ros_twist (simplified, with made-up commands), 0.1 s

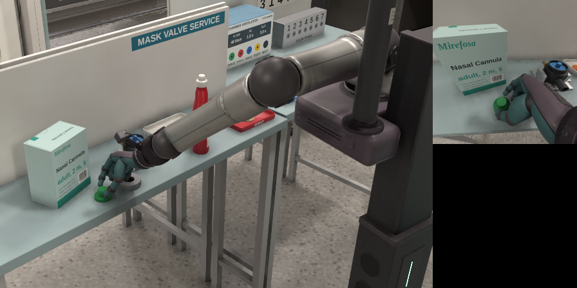R 397 557 927, 9 57 -82, 99 -16 0, 22, tips 15 21 124, 15 73 126, 7 44 74, -10 40 66, -22 39 59. Base. Camera -785 1077 1784, 70 -51 -50, -58 -81 3

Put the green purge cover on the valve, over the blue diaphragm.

twist: {linear: {x: 0.000, y: 0.000, z: 0.000}, angular: {x: 0.00, y: 0.00, z: 0.00}}
gripper: {position: 0.022}
thumb: {thumb_x: 0.000, thumb_y: 0.000, thumb_z: 0.000}
index: {index_x: 0.000, index_y: 0.000, index_z: 0.000}
middle: {middle_x: 0.000, middle_y: 0.000, middle_z: 0.000}
ring: {ring_x: 0.000, ring_y: 0.000, ring_z: 0.000}
little: {little_x: 0.000, little_y: 0.000, little_z: 0.000}
cmd_vel: {linear: {x: 0.000, y: 0.000}, angular: {z: 0.00}}
